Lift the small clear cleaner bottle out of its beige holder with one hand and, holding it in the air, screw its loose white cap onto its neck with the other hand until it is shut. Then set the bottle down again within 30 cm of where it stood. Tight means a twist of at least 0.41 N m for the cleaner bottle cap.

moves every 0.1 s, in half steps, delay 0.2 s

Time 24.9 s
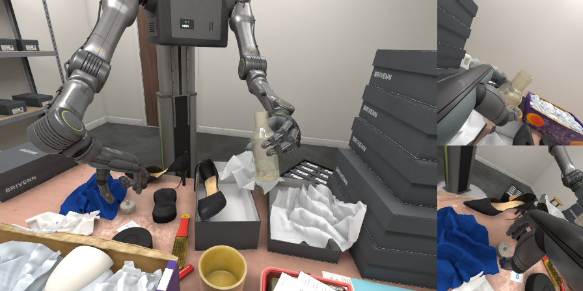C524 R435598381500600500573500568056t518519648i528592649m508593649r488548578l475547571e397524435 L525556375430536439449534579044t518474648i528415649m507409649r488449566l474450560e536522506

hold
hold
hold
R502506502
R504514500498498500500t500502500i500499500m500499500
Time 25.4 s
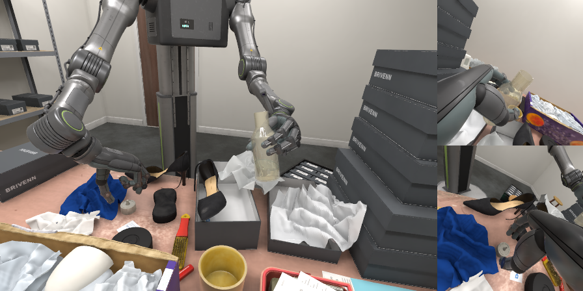C524 R435598380500600500573500568056t518519648i528592649m508593649r488548578l475547571e397524435 L525556375430536439449534579044t518474648i528415649m508409649r488449566l474450560e536523507

R508526499t500504500
R508534499t501511499i500495500m500495499r500500498l500500498
R506538501t500501500i500500501m500499500r500499501l500499500
R502536500i500500501l500500501
R502530502i500501500
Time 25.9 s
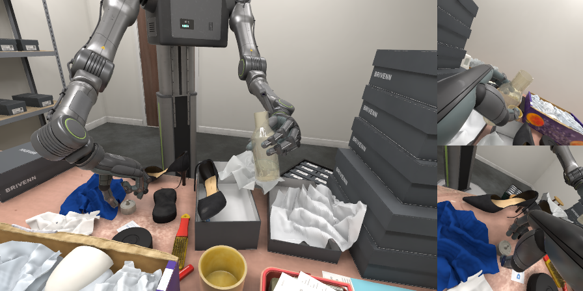C524 R436603380500600500572500569046t518525647i528589649m508590648r488548577l475547570e401523434 L525556375430536439449534579044t518474648i528415649m508409649r488449566l474450560e536523507

R502522502
hold
hold
hold
Rt500502500i500498500m500499500
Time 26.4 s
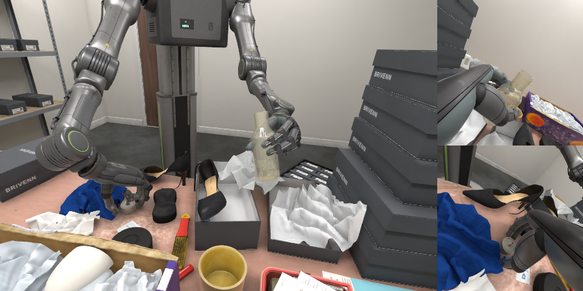C524 R437608380500600500572500569051t518521648i528590649m508591649r488547579l475547571e406521432 L525556375430536439449534579044t518474648i528415649m508409649r488449566l474450560e536523507

Rt500505500i500495500m500495500
hold
Rt500504500i500495500m500495500
Rt500503500i500495500m500495500
Rt500503500i500495500
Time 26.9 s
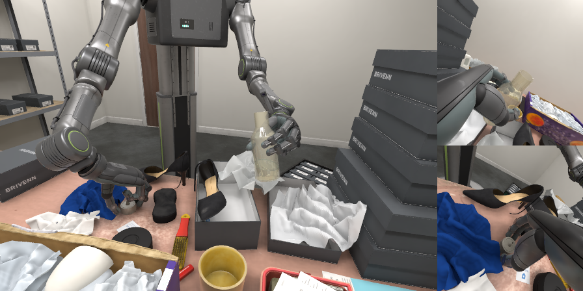C524 R437608380500600500572500569042t518526648i528586649m508586649r488547579l475547571e406521432 L525556375430536439449534579044t518474648i528415649m508409649r488449566l474450560e536523507

Rt500503500i500495500m500495500
Rt500499500i500500499m500495500
Ri500501500
Rt501516497i499492498m500495498r500501498l500500498
Rt503532491i498484496m499489495r500500496l501500497
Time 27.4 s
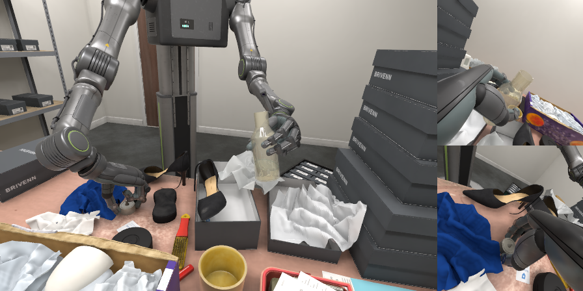C524 R437608380500600500572500569037t518526648i528581649m508580649r488547579l475547571e406521432 L525556375430536439449534579044t518474648i528415649m508409649r488449566l474450560e536523507

Rt502529492i498486497m499490496
Ri498486496m500489495r500500496l501501497
Rt502529491i498484496m500488495r500500496l501501497
Rm500487495
Rt502530490i498484495r500501497l500500497 Lt505460486
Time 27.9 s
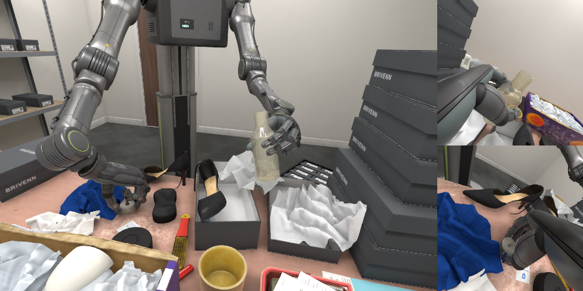C524 R437608380500600500572500569032t518530648i528580649m507580648r488548574l475547567e406521432 L525556375430536439449534579044t518474648i528415649m508409649r488449566l474450560e536523507

Rt502531490i498483495r500501497
Rt502532490m500486495r500501497l500500497
R500498504t503533489m499485494r499501497l500501497
R500490504t503534488i497482494
R500478502r499501498
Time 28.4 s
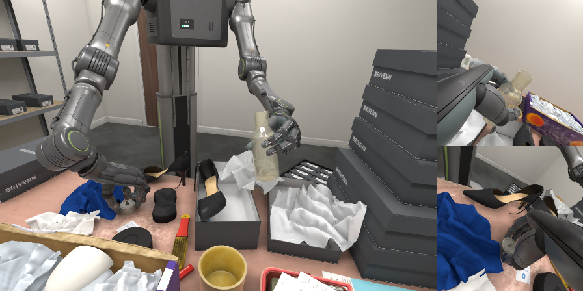C524 R437608380500600500572500569032t518530648i529580649m508580649r489548569l475548563e406521432 L525556375430536439449534579044t519474648i528415649m508409649r488449566l474450560e536523507

R502456502t503535487i497481494m500484493r500502499l500501499
R506436505500502500500r500502499
R522418504498506498500t504536487i497480494
R538410506499510494500t504539485i497479493m500482493
R562406507497514492500
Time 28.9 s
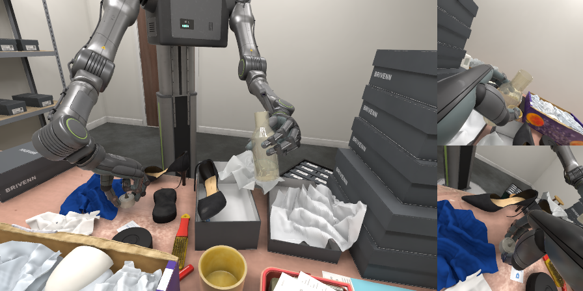C524 R437600380500600499573501569032t518530647i529580649m507580648r488551567l474550561e401523434 L525556375430536439449534579044t519474648i528415649m508409649r488449566l474450560e536523507

R579406511495518489500
R591404510493522489500
R595404510493524487500
R597404511493524487500
R597404511496522485500
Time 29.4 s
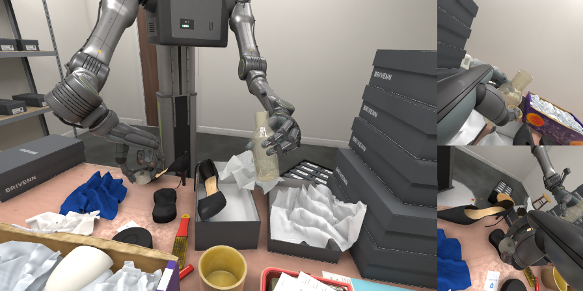C524 R451580380505600495580499559031t518530648i529580649m507580649r488551567l474550561e395526438 L525556375430536439449534579044t519474648i528415649m508409649r488449566l474450560e536523507

R597404511495522487500
R596404509493522487500
R595404510493524487500 Lt503461486
R595406510493524487500
R595404510493524487500
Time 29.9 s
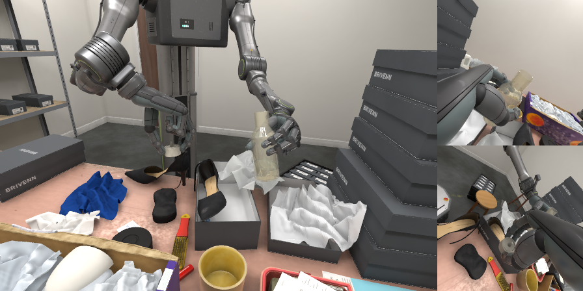C524 R472560381512599489589494545031t518530648i529580649m507580649r488551567l474550561e398527438 L525556375430536439449534579044t519474648i528415649m508409649r488449566l474450560e536523507

R594404508493522487500
R593404510493522487500
R595408512493522487500
R597414513493522489500
R599424513493520489500
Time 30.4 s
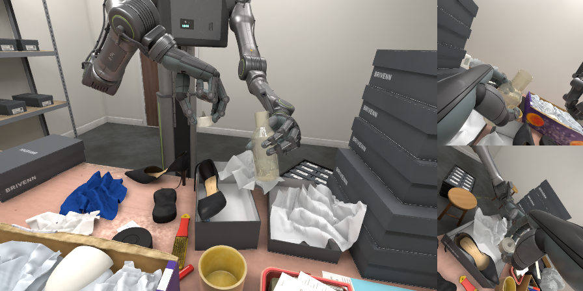C524 R492539383518597482595488530031t518530648i529580649m507580649r488551567l474550561e407526436 L525556375430536439449534579044t519474647i528415649m508409649r488449566l474450560e536523507

R599442515493516491500
R595462514495514491500
R583482513497510494500
R568498507496508496500
R544506505
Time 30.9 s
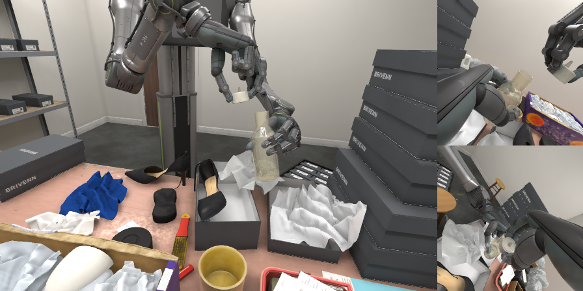C524 R513526385522595476597482517031t518530648i529580649m507580649r488551567l474550561e425525436 L525556375430536439449534579044t519474647i528415649m508409649r488449566l474450560e536523507

R526510503 Lt502461487i499520495m499522492
R512508501
hold
hold
hold
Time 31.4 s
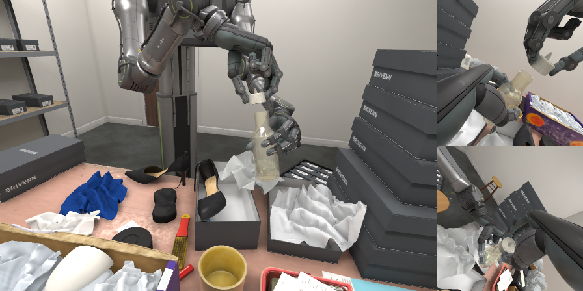C524 R521527385522594474597481515031t518530648i529580649m507580649r488551567l474550561e434526439 L525556375430536439449534579044t518474647i529416649m507409648r488449566l474450560e536523507

hold
hold
R498500504
hold
Ri497478492
